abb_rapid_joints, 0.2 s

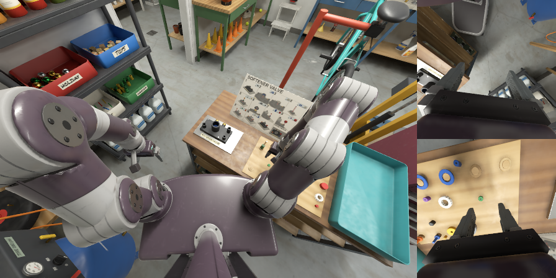R joints 40 33 30 114 7 3 -13, 285 -372 106, 0 1 -100, 56 83 1, 52. L joints 19 -14 25 141 0 28 -19, 235 247 281, 0 0 -100, 0 100 0, 94. Torso joints 851. Base. Camera 6 -3 858, 48 -1 -88, -3 -100 0
T_ROB_R: MoveAbsJ [39.5,33.0,29.8,114.4,7.2,3.4,-12.6], vmax, fine, tool0;
T_ROB_R: g_MoveTo 51.8;
T_ROB_L: MoveAbsJ [18.8,-13.9,25.2,140.8,0.3,28.0,-19.1], vmax, fine, tool0;
T_ROB_L: g_MoveTo 94.0;
Set_torso [850.9];
Set_base [0.0,0.0,0.0];

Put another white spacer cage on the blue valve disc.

T_ROB_R: MoveAbsJ [51.2,37.3,27.8,113.3,1.9,2.2,-18.8], vmax, fine, tool0;
T_ROB_L: MoveAbsJ [18.7,-14.0,25.2,140.8,0.1,27.9,-18.8], vmax, fine, tool0;
Set_base [-0.1,0.0,0.0];
